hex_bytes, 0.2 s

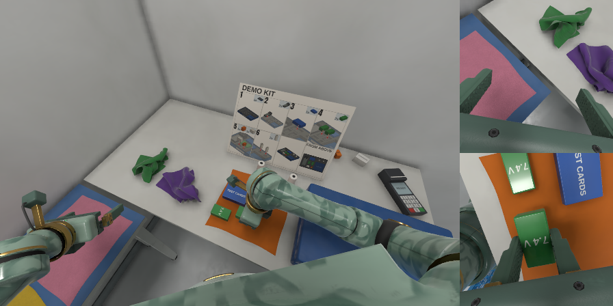R 58 566 200, -12 99 7, 42 -1 91, 36. L -354 471 171, -14 74 65, 98 2 19, 110. Base. Head -12 52. Camera 649, 0 78 62, 100 0 0

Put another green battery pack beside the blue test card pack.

80E7CC99C8007FA7E2B27800800800800800800000800800800800800
